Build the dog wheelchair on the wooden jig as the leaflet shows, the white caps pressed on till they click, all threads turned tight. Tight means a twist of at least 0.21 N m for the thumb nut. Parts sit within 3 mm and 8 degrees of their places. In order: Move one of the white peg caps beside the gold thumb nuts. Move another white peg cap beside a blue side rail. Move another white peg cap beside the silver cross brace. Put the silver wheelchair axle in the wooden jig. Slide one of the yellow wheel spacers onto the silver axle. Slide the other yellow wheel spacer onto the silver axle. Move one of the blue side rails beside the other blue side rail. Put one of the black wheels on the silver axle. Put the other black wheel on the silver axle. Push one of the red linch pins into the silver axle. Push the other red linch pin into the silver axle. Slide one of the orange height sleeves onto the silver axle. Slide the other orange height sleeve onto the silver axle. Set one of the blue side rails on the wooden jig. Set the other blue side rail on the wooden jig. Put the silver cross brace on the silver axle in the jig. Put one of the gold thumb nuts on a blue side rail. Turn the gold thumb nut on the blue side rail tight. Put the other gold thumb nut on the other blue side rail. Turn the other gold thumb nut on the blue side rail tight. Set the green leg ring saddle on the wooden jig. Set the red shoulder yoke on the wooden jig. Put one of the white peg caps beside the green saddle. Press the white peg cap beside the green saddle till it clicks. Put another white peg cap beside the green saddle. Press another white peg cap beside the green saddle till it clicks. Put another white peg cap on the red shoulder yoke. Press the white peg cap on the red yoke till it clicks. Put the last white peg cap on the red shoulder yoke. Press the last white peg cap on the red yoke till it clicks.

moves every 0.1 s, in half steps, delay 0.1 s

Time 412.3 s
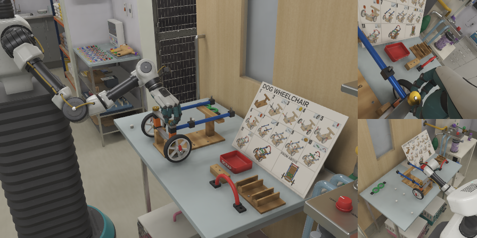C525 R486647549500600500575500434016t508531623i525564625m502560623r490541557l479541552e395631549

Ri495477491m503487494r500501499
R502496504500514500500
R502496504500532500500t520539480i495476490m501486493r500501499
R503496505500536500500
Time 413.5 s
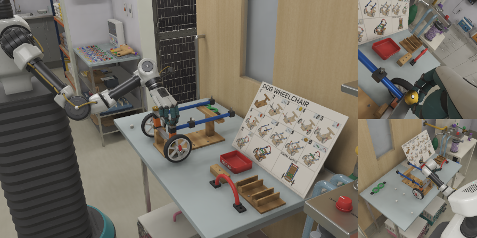C525 R485647548500600500562500422011t511534623i523566626m505553621r490543556l478542551e397631553

R504444503t500493500i500504499m500508501
R499448503t502487501i500508500m500514502r500500503l500499502
R496466502t503490501i501505500m501512502r500499504l501498505
R496484500t503494501r500498507l500499504
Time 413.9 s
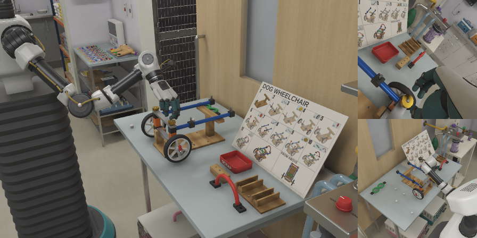C525 R486639548500600500562500422026t511527623i523571625m505564623r490543556l478541552e400628554

Rt503499501i500499500r500499504l500499502
Rr500501503l500500502
R498496501r500500502
Rm500501500r500500502
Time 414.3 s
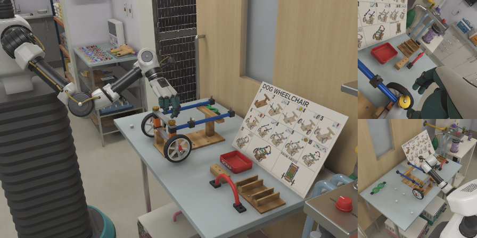C525 R486638548500600500562500421037t514521624i523573626m506572625r490541562l478540556e400628553

Rl500500502
R496494502r500500502
hold
Rr500499501l501500501
Rr500499501
Rl501499501
hold
B500500503
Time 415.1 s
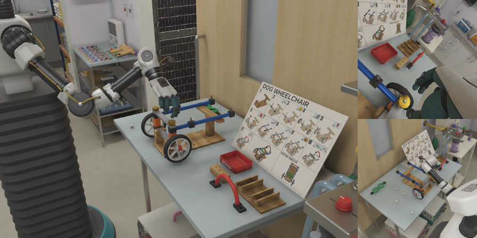C525 R486637548500600500562500421037t515521624i523572626m506573625r490540566l479539559e400627554

B501498511
B501495522
B502493534
B503491544
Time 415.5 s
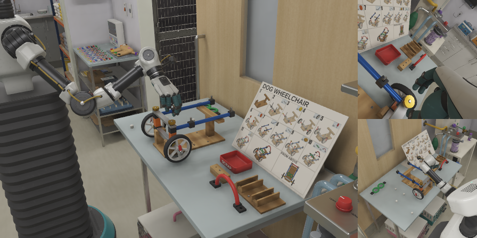C525 R488637553500600500564500424037t515521624i523572626m506573625r490540566l479539560e403627555

B504490554
B504488562
B505487569
R497496504 B505486574
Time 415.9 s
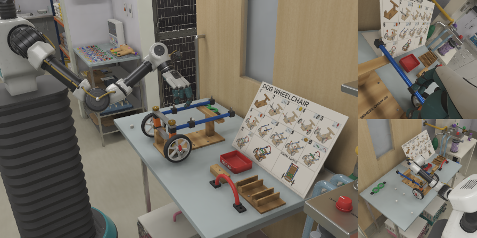C525 R499637576500600500575500434037t515521624i523572626m506573625r490540566l479539560e414627565

B505485577
B505485578
B506485578
B506485577
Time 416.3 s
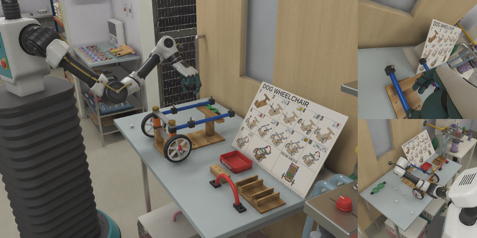C525 R508637617500600500590500456037t515521624i523572626m506573625r490540566l479539560e430627589

B505486572
B504488566
B504489559
B503491550
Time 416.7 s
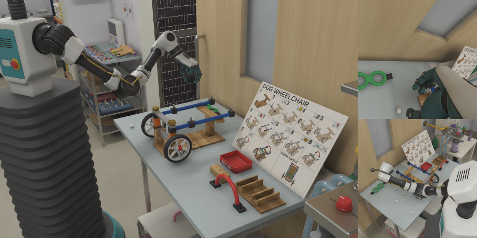C525 R508638649500600499596500473037t515521624i523572626m506573625r490540566l479539560e436627603

B502492540
B502494529
B501497517
hold
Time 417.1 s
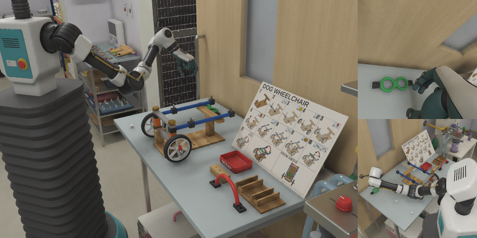C525 R505637669500600499599500486037t515521624i523572626m506573625r490540566l479539560e439627615

hold
hold
hold
hold
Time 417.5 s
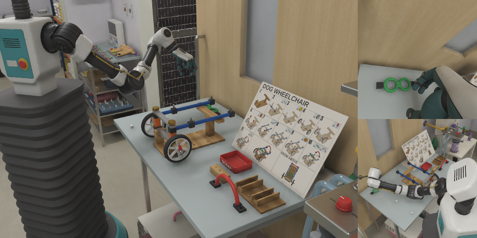C525 R504637671500600500599500487037t515521624i523572626m506573625r490540566l479539560e439627616

hold
hold
hold
R510512498500492500500t500498500i500502500m500502500
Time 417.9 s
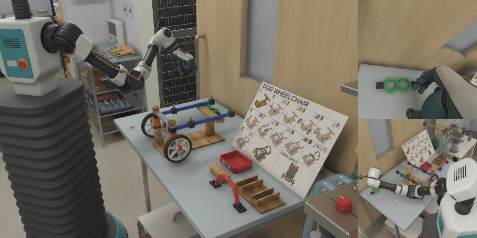C525 R504638671500600500599500487037t515521624i523572626m506573625r490540566l479539560e439627616

R525534497500482500500t500486500i500514500m500514500
R544556495500470500500
R556570496500462500500
R562576495502460499500
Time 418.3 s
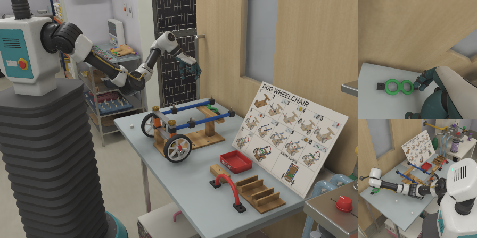C525 R509644671500600499600500498057t515511625i523583626m506583625r490540566l479539560e441628611

R562576495502460499500
R562578495502458499500
R560574496502458499500
R552566498502464499500
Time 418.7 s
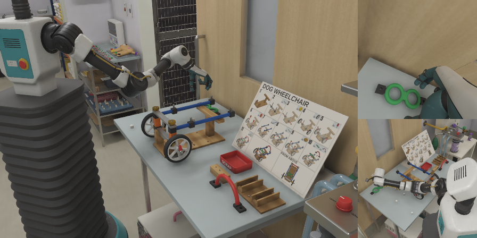C525 R522660670499600499596501526065t515507624i523586626m506587625r490540566l479539560e444626605

R543550497501472497500
R528534498501480497500
R514520498501488497500
R505506497
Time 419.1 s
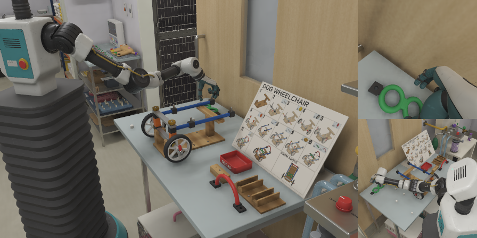C525 R531672670499600499589501546065t515507624i523586626m506587625r490540566l479539560e446623608

R499500498502498499500
R497496499
hold
hold
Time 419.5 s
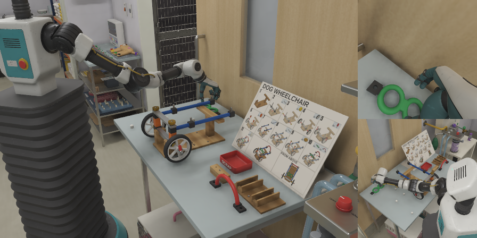C525 R532674670500600500588500548065t515507624i523586626m506587625r490540566l479539560e446622609

R497516499
R497536499
R496548500
R496542500
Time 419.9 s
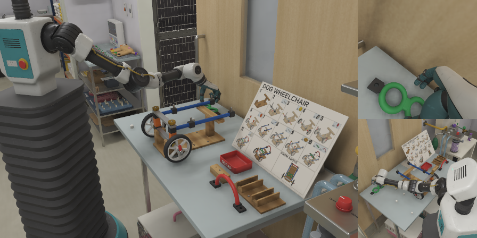C525 R533679670500600500588500548065t515507624i523586626m506587625r490540566l479539560e446623610

R496534497
R496522497
R496508500
hold
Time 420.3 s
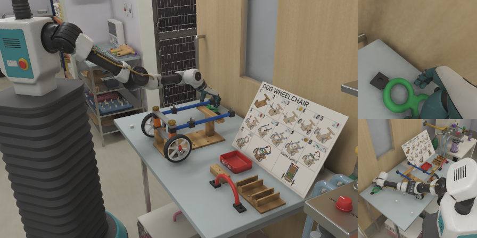C525 R533686670500600500588500548065t515507624i523586626m506587625r490540566l479539560e445622614

hold
Rt500505500i500496500m500495501
hold
R496498497t500505500i500496500m500495500
Rt500504500i500495500m500495500
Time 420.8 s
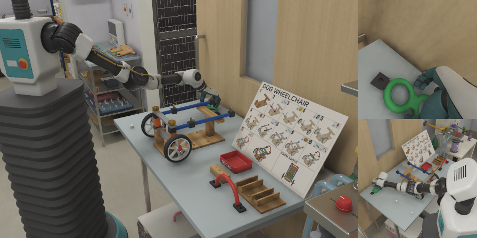C525 R533686670500600501588500548057t515511624i523583626m506583626r490540566l479539560e444622615

R496498497498500501500t500504500m500495500
Ri500495500m500495500
Rt500504500i500495500m500495500
Rt500504500i500495500m500495500
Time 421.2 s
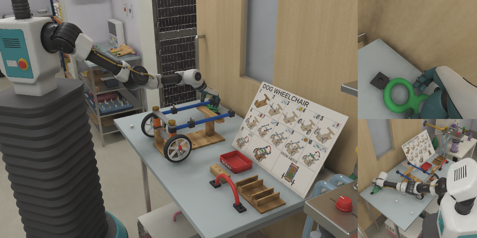C525 R533686670500600500588500548048t515515624i523578626m506578625r490540566l479539560e444622615

Rt500504500i500495500m500495500
Rt500504500i500494500m500495500
Rt500504500i500494500m500495500
Rt500505500i500494500m500495500
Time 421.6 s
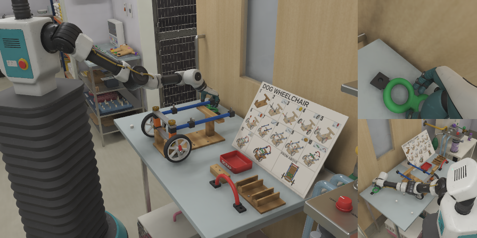C525 R533686670500600500588500548039t515518625i523573626m506572625r490540566l479539560e444622615

Rt500500499i500494500m500498500
Rt500503499i500497499
Rt501511498i500494498m500495498r500500498l500500498
Rt502520496i499492498m500492497r500500497
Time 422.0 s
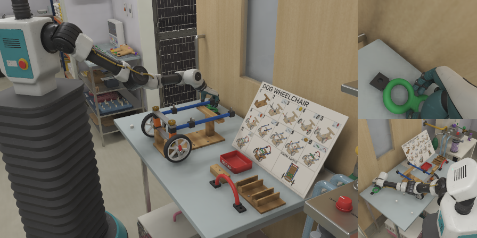C525 R533686670500600500588500548037t515518624i524570626m506570626r490540566l479539560e444622615

R495496498t502522496i499491498m500491497l501500497
R495490498i499491498m500491497r500500497l501501497
R496482497i499489498m499490497r500500497
R497466499r500500497l500500498
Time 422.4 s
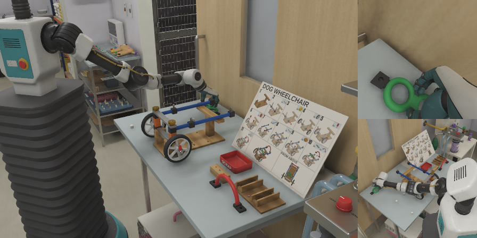C525 R532685670500600500588501548033t515522624i523570625m507569625r490540563l479539556e444622615

R497458499r500500497l500500498
R496466497
R496482497i500490497r500501497l500501498
hold
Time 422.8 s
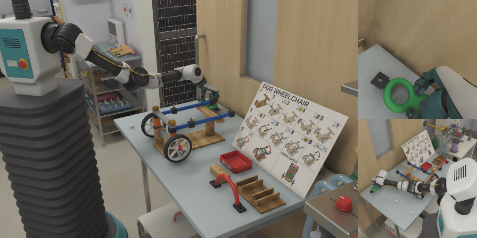C525 R532680670500600500588500548033t515521624i523569626m506569625r490540560l479540554e445623612

hold
R484478508500498500500t501520495i499491498r499501498l500501498
R468460517500494500500
R451436528500490500500
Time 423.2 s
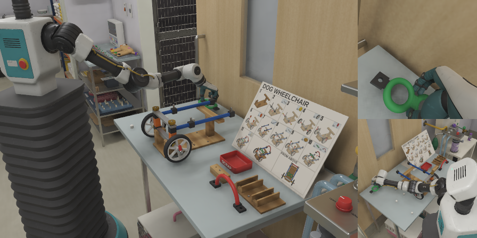C525 R531678671500600500587500549033t515521624i523569625m506569625r490541557l478541552e445623611

R440424533500488500500r500502499
R435416540502488499500
R433416541500488500500
R433416541501486502500
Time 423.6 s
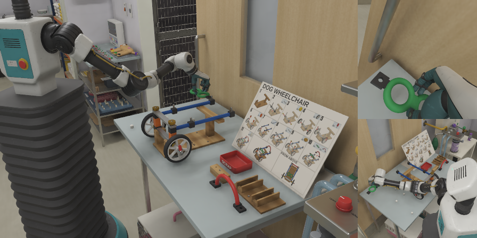C525 R518661679501600500583500556033t515522624i523569625m506569625r490543556l478541551e444626606

R435416540501486502500
R435418540501486502500
R437420539500488500500
R443428534500490500500
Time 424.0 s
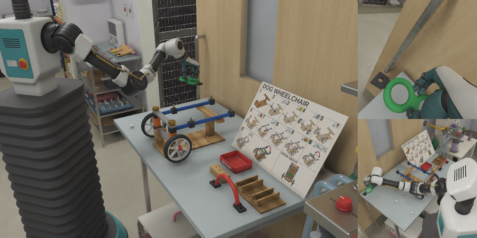C525 R507648686500600500578500563033t515522624i523569625m506569625r490543556l478541551e443626608

R453440527501490502500
R467456520
R479472512500496500500
R489484505500498500500
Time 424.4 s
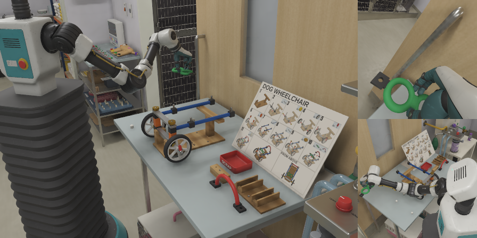C525 R499637691500600501574500567033t515522624i523569625m506569625r490543556l478541551e441626615

hold
hold
hold
hold
B498499498
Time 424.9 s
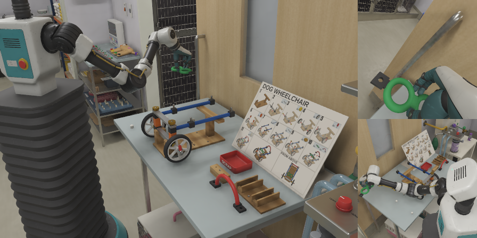C525 R498637691500600501574500568033t515522624i523569625m506569625r490543556l478541551e441625615

B494497491
B487493482
B480489473
B474485464
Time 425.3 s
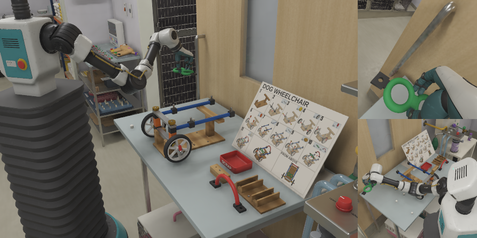C525 R502637683500600500576500565033t515522624i523569625m506569625r490543556l478541551e442625609

B469482457
B463480451
B460479446
B458479443
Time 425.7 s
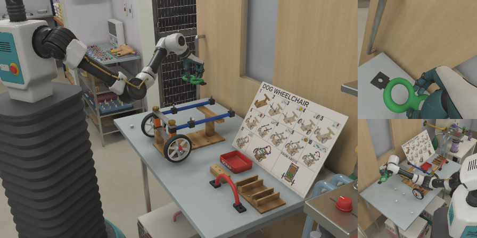C525 R515637637499600501585500552033t515522624i523569625m506569625r490543556l478541551e444625572

B457478442
B457478442
B459478444
B462480447
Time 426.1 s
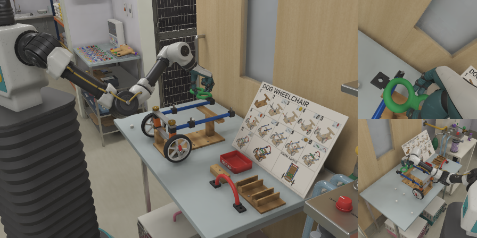C525 R520636592500600501592500539033t515522624i523569625m506569625r490543556l478541551e441625544

B466482453
B470484459
B476487467
B482490476
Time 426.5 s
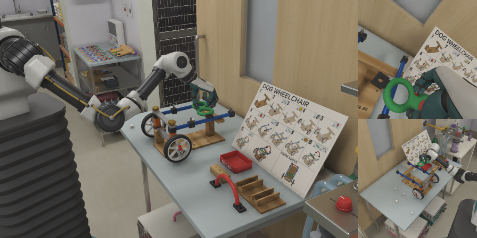C525 R518636552500600501597500526033t515522624i523569625m506569625r490543556l478541551e434625514

B489494485
hold
hold
R500498509 B500500500
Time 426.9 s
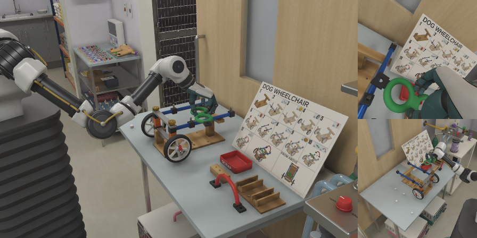C525 R517636541500600501597500522033t515522624i523569625m506569625r490543556l478541551e430625504

R490498520500496500500
R477498535500492500500t500519495i501491498
R464496559500488500500
R455494579500486500500
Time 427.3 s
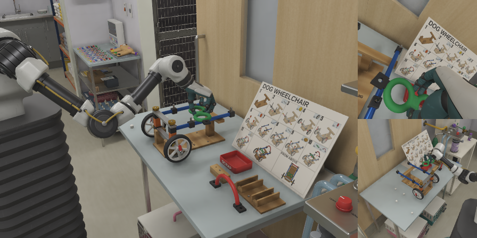C525 R515637546500600501597500526033t515522624i523569625m506569625r490543556l478541551e429627506

R452494591500484500500
R453498593500484500500
R454504590500482500500
R455510583500484500500
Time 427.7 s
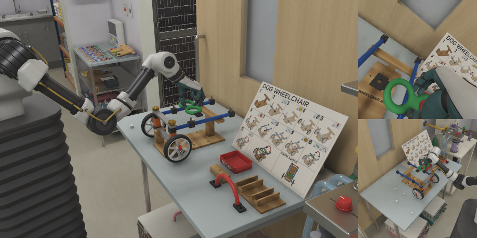C525 R506637564500600501593500536033t514521624i524569625m507569625r490543556l478541551e425630520

R461520567500486500500
R471526551500490500500
R481526531500494500500t502520495i499492498
R490518516
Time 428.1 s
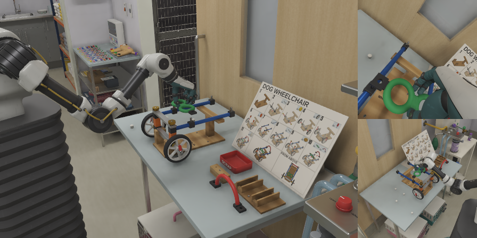C525 R499642577499600500589500545033t514521624i524569625m507569625r490543556l478541551e417633533

R494508505
hold
hold
R498496501
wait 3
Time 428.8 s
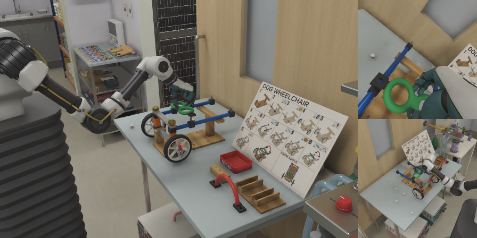C525 R498644578499600501589500545033t514522624i523569625m507569625r490543556l478541551e416634533

Rt503520495
hold
hold
R494494496499502498500
R493494494499504498500
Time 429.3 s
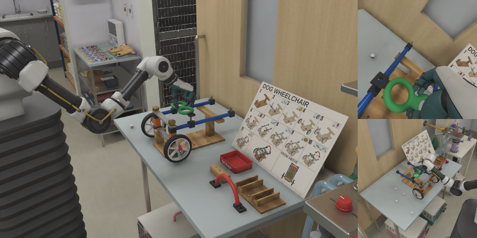C525 R498644578500600501589500545033t515522624i523569625m507569625r490543556l478541551e416634533

R493502494
R495510498
R496510500
R496504502
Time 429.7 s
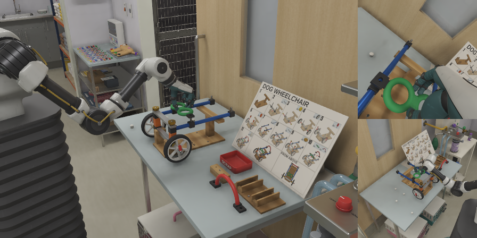C525 R498646577500600500590500543033t515522624i523569625m507569625r490543556l478541551e415635532

R496500502
R496500502
hold
R496498502
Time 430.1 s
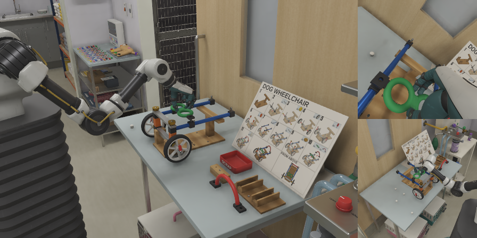C525 R498646577500600500590500543033t515522624i523569625m507569625r490543556l478541551e415635532

R496498500
hold
R497498499
R499500498
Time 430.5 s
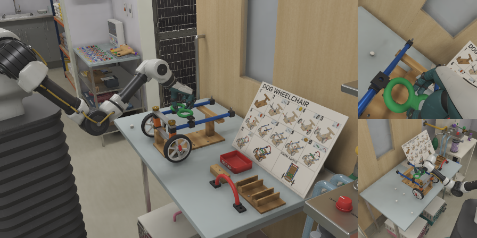C525 R498647577500600500590500543033t515522624i523569625m507569625r490543556l478541551e415635532

hold
R498498501
R496496502
hold
hold
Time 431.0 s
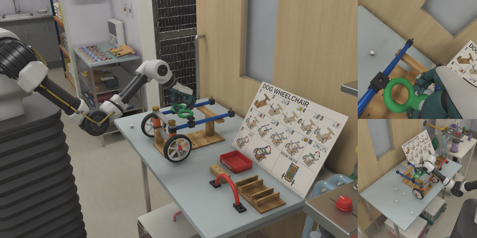C525 R498647577500600500590500543033t515522624i523569625m507569625r490543556l478541551e414635532

hold
R496506502
R496514502
R497516499
R497510499
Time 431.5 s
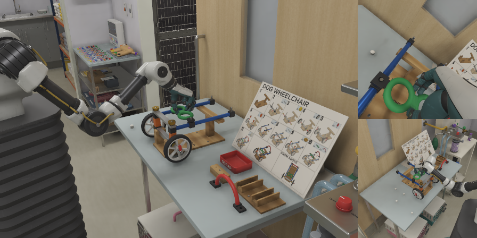C525 R498649577500600500590500543033t515522624i523569625m507569625r490543556l478541551e414636531

hold
R496498502
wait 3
R499498503
R501498506t502515497i500494499m499492497
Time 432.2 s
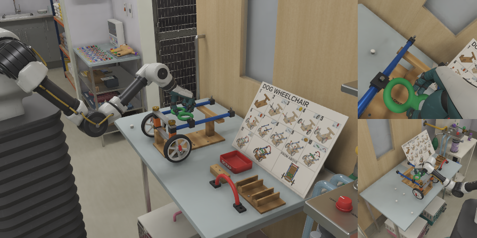C525 R498651577500600500590500543033t515522624i523569625m507569625r490543556l478541551e413636531

Rt501505499i500498499m500497499
Rt501499500i500501500m500501500
Rt501498500i500504500m500504500
Rt501496500i500506500m500506500
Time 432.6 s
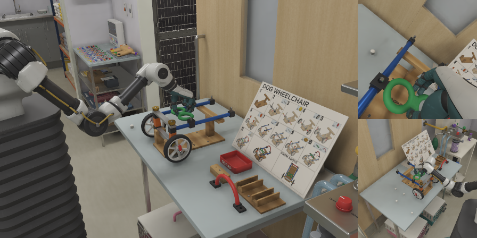C525 R498651578500600500590500543035t514520624i523569625m507569625r490543556l478541551e414636532

Rt501490500i500514500m500513500r500498504l500500503
R498498501t501490500i500511500r500499503l500499503
Rt501492500i500507500m500507500r500498507l501498506
Rt500499500r500500504l500499504
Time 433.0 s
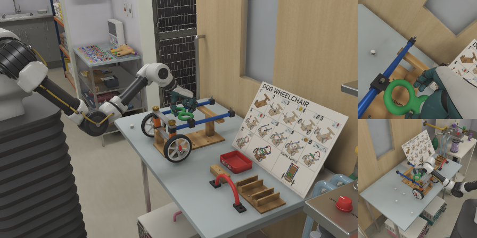C525 R498651578500600500590500543058t515510624i523582625m507582625r490542559l478541553e414636532

Rt500502500i500499500r500500504l500500503
R497492499t500503500r500500502l500500502
R496476500r500500502
R496458502
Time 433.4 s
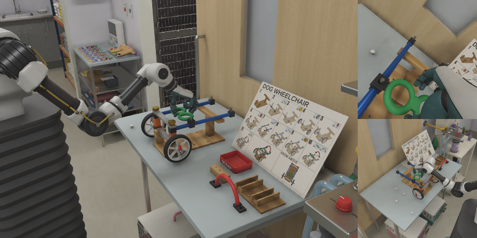C525 R498651578500600500590500543057t515510624i523582625m507583625r490541564l478540558e414636532

R498446501r500500502l501500501
R498448501r500499501
R497468499r500499501
R496484500l500500501
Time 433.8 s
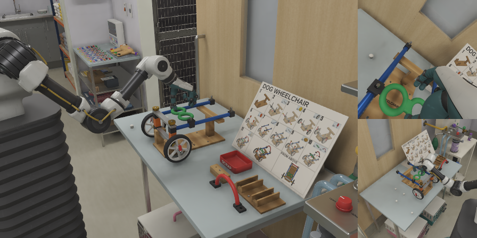C525 R498642578500600500590500543057t515511624i523582625m507583625r490541565l479539559e416633534

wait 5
R496498502
hold
hold
hold
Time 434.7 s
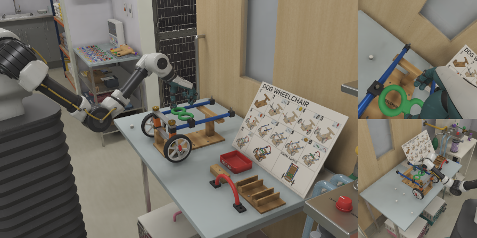C525 R498641578500600500590500543057t515511624i523582625m507583625r490540566l479539560e417633534

R505498478t500512500i500489500m500488500
R514500451t500505500i500498500m500498500
R527500421i500497500m500497500
R532498403t500503500i500495500m500495500
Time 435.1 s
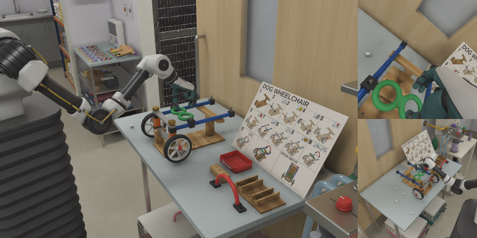C525 R500642572500600500590500543044t515518624i523577625m507577625r490540566l479539560e418633530

R534496395i500495500m500495500
R534494393i500495500m500495500
R534492395t500501500i500499500m500499500
R535492397t500508499i500495499m499496499r500500499l500500499
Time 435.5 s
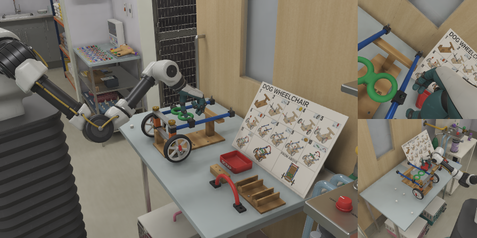C525 R508642551500600500590500543037t515520624i523572625m507572625r490540566l479539560e424631507

R537494396t500503500i500499500m500499500r500500501l500499500
R534494395t500507499i500497499m500496499r500500499l500500499
R534496395t500498500i500501500m500501500r500500501l501500500
R534498395500498500500
